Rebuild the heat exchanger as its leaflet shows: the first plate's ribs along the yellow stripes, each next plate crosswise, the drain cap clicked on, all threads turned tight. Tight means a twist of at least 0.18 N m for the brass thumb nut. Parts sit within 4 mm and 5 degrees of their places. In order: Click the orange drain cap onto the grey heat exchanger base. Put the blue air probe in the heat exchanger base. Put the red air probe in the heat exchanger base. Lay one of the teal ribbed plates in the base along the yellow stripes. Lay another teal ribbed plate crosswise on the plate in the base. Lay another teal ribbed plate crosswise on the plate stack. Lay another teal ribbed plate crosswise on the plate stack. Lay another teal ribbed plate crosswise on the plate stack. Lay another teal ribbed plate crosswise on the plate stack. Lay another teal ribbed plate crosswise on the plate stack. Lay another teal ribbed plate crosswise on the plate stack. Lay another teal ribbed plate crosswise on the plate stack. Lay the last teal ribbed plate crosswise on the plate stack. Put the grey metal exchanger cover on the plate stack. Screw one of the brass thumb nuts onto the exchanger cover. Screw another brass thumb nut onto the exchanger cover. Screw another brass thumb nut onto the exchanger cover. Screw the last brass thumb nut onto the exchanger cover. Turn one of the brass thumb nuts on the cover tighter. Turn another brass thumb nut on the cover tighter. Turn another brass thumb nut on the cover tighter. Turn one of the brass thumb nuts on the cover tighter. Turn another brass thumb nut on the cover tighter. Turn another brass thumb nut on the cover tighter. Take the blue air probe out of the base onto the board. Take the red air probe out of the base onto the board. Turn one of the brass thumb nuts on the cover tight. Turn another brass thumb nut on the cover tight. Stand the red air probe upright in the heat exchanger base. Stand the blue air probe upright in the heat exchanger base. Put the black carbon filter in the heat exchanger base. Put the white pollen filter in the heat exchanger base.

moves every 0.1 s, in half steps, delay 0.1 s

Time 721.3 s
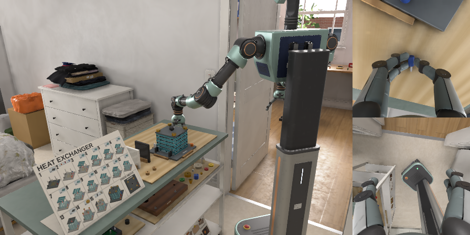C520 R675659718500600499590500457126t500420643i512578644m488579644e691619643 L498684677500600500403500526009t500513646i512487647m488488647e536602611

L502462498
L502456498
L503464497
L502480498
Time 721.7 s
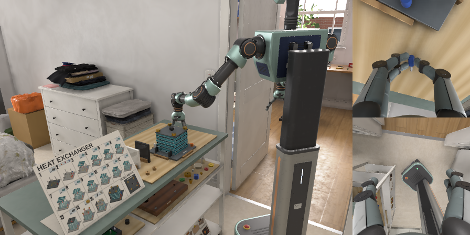C520 R675659718500600499590500457126t500420643i512578644m488579644e691619642 L498677677500600500403500526009t500514646i512488647m488488647e533599608

hold
hold
hold
L505494497492504507500
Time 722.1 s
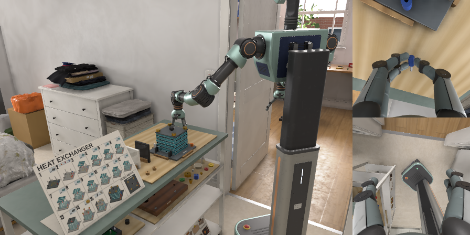C520 R675659718500600499590500457126t500420643i512578644m488579644e691619643 L498675677500600500403500526009t500514646i512488647m488488647e532598607

L510492494482506515500
L511490494478508518500
L513488495475510519500
L514486493473510521500
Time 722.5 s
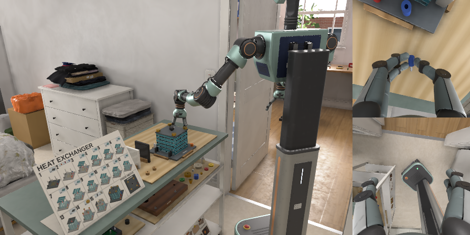C520 R675659718500600499590500457126t500420643i512578644m488579644e691619643 L499674676492599490405495530009t500514646i512488647m488488647e536602610

L515486489469510522500
L515484487466512523500
L517486487464514523500
L517484487464516523500
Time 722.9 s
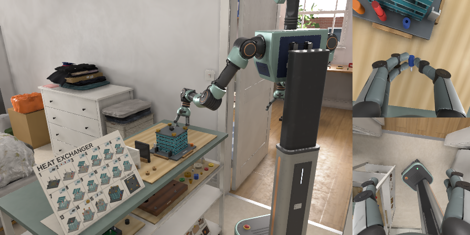C520 R675659718500600499590500457126t500420643i512578644m488579644e691619642 L501672673475592470409488540009t500514646i512488647m488488647e545608617

L518484483462516522500
L515486481460514522500
L513486478460516522500
L513486476460516522500
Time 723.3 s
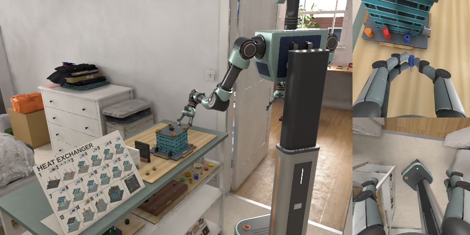C520 R675659718500600499590500457126t500420643i512578644m488579644e691619642 L504668670457575450417487554009t500514646i512488647m488488647e557613625

L512488474462516522500
L508490473462518522500
L505492470462518522500
L498494471465516521500
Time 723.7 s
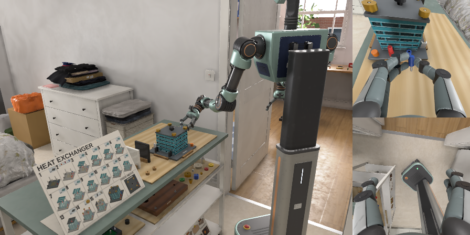C520 R675659718500600499590500457126t500420643i512578644m488579644e691619642 L506666664439550438426492567009t500514646i512488647m488488647e567616628

L492498472467516521500
L488500473471516520500
L485500476473516519500
L482500478476514517500
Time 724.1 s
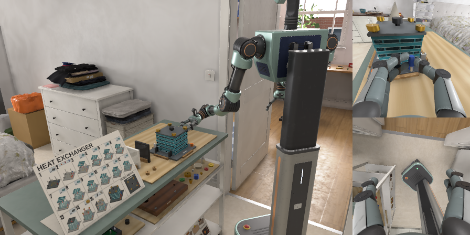C520 R675659718500600499590500457126t500420643i512578644m488579644e691619642 L504665659426524437435499576009t500514646i512488647m488488647e571617627

L482504482480512516500
L481506484487508512500
L483506486493504505500
L485508486498502502500
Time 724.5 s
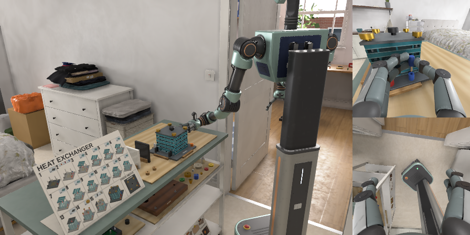C520 R675659718500600499590500457126t500420643i512578644m488579644e691619642 L500665655419506442442504581009t500514646i512488647m488488647e571617628

L488510489
L494512490
L497514493
L500512498
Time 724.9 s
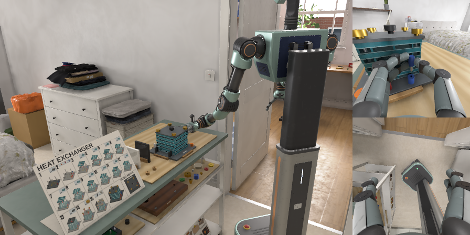C520 R675659718500600499590500457126t500420643i512578644m488579644e691619642 L497668653418505443443505582009t500514646i512488647m488488647e569616628

L500508500
L500504498
hold
hold
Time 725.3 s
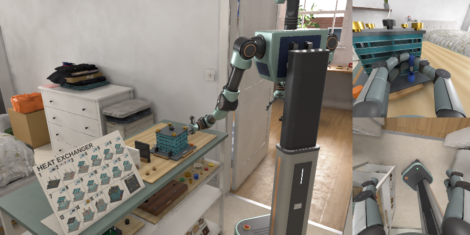C520 R675659718500600499590500457126t500420643i512578644m488579644e691619642 L496670653418505442443505582009t500514646i512488647m488488647e569616631

L502498498
L502498498500496500500
L504500501502492498500
hold
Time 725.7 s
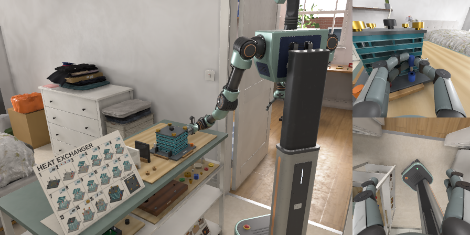C520 R675659718500600499590500457126t500420643i512578644m488579644e691619642 L497670652419505441441505581009t500514646i512488647m488488647e569615631

L502502500
L500504498
L502504498
L502504498
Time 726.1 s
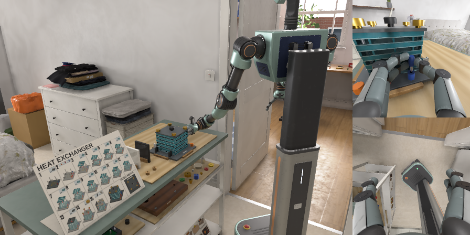C520 R675659718500600499590500457126t500420643i512578644m488579644e691619642 L497671653420506440440505580009t500514646i512488647m488488647e568615634

L502502498500500500500
L500504498
L500504498
L502504498
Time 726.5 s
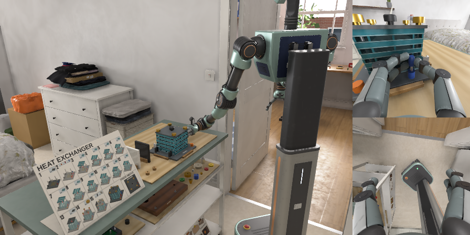C520 R675659718500600499590500457126t500420643i512578644m488579644e691619642 L497673653420506440440505580009t500514646i512488647m488488647e568614636

L502502498t500493497i500504498
L502502498
L502502498
L502502498
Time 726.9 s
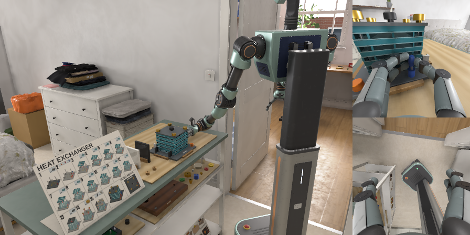C520 R675659718500600499590500457126t500420643i512578644m488579644e691619642 L497674653420506440440505580009t500513646i512487647m488488647e568614637

L500500498
hold
hold
hold
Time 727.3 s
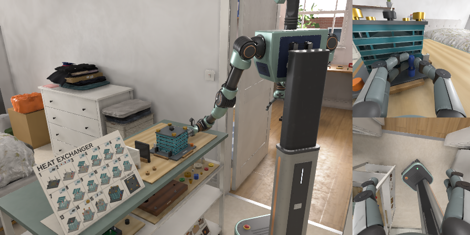C520 R675659718500600499590500457126t500420643i512578644m488579644e691619642 L497674653420506440440505580009t500513646i512487647m488488647e567613638

hold
Lt500497499i500503500m500503499
L502500498t500501500i500501500m500501500
Lt500502500i500499500m500498500
Lt500502500i500497500m500497500
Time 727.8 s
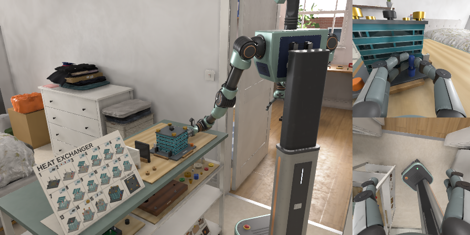C520 R675659718500600499590500457126t500420643i512578644m488579644e691619642 L497674653420506440440505580010t500515646i512487647m488488647e567613639

L500498498t500503500i500495500m500496500
Lt500503500m500495500
Li500498499m500497499
Lt500501499
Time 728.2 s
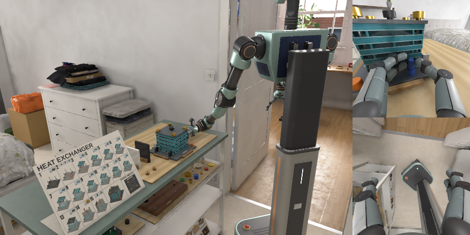C520 R675659718500600499590500457126t500420643i512578644m488579644e691619642 L497675653420506440440505580018t500518646i512483647m488483647e567613639

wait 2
Lm500501500
hold
L504498499
L515496507
L527494518
L537490527
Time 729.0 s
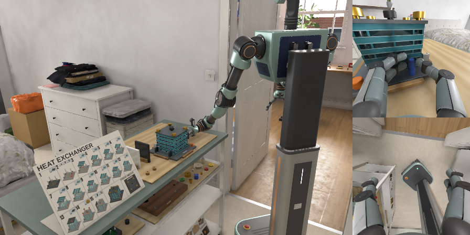C520 R675659718500600499590500457126t500420643i512578644m488579644e691619642 L498674653420506440440505580018t500518645i512483646m488483646e568613639

L541488527
L541486527
L538484525
L524490513
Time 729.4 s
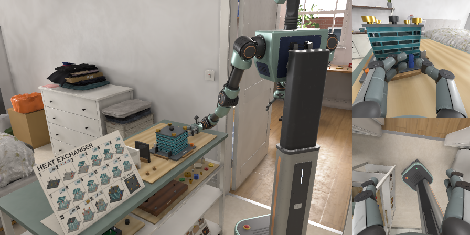C520 R675659718500600499590500457126t500420643i512578644m488579644e691619642 L506672660420506440440505580018t500518645i512483646m488483646e572613642

hold
hold
hold
hold
hold
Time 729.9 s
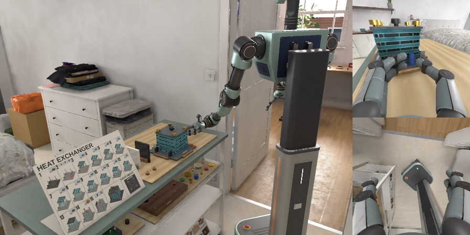C520 R675659718500600499590500457126t500420643i512578644m488579644e691619642 L509672662420506440440505580018t500518645i512483646m488483646e574613642

hold
L500496498
hold
L500498498
hold
L500498500502498500500t500505500i500495500m500495500
L495492503518486500500t500513500i500487500m500486500
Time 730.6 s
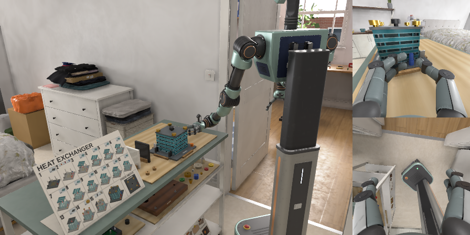C520 R675659718500600499590500457126t500420643i512578644m488579644e691619642 L509671662420506440440505580018t500518645i512483646m488483646e574613642

L492486508535470498500t500521500i500479500m500479500
L489482512548462498500t500525500i500475500m500474500
L485480513555460500500t500527500i500473500m500473500
L482478515562460499500t500525500i500474500m500472500
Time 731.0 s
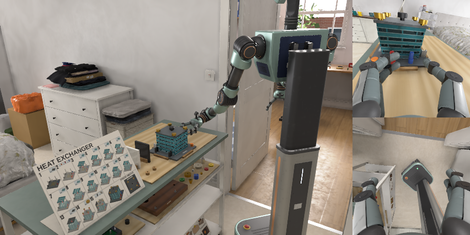C520 R675659718500600499590500457126t500420643i512578644m488579644e691619642 L507670664433522429426488567057t500538646i512464647m488464647e570612643

L482476515568460499500i500480500m500480500
L482472515570462497500t500512499
L480470514569466495500
L480468514569472493500t500504500
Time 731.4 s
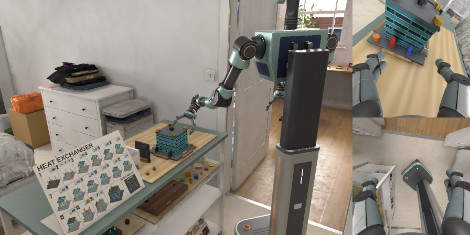C520 R675659718500600499590500457126t500420643i512578644m488579644e691619642 L504666667454558432411465530109t500563646i512437647m488437647e560612635

L480468514568476490500t500501500
L482466515563482485500
L482462517558486480500
L484462515550490476500
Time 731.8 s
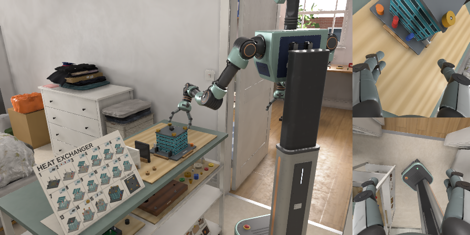C520 R675659718500600499590500457126t500420643i512578644m488579644e692619642 L499660671470587462406465495113t500566645i512436647m488436647e543607618

L487462513543494473500
L487462512535498473500
L487460512526500473500
L491460512517502479500
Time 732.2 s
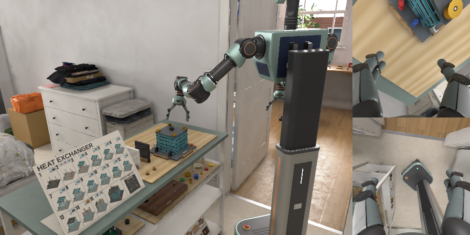C520 R675659718500600499590500457126t500420643i512578644m488579644e692619643 L496652675488599491402487482113t500566645i512436647m488436647e525590604

L493460513509502486500
L494462511
L496462507
L499466506
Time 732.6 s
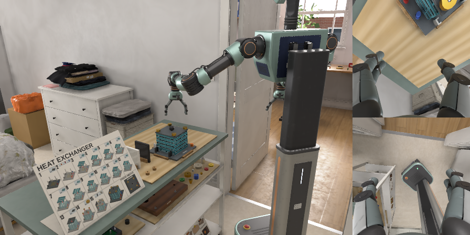C520 R675659718500600499590500457126t500420643i512578644m488579644e692619643 L494644678500600499402500483113t500566645i512436647m488436647e518580603

L499468506
L497470503
L498472502
L502478502
